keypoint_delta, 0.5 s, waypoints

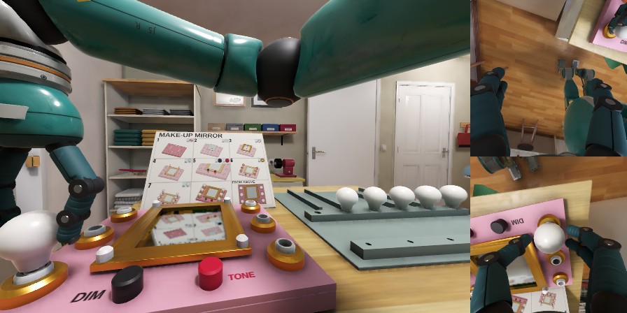R -212 81 164, -1 100 0, -100 -1 -1, 52, tips 0 -36 145, 12 34 147, -12 34 146. L -358 -41 14, 0 100 0, 94 0 34, 126, tips 0 75 145, 12 -74 147, -12 -74 147. Base. Head -20 2. Camera 177, 0 3 100, 100 0 0

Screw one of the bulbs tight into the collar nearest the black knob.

R500500500475500505526500495t500512498i500489499m500490499 L500500500 B500500500
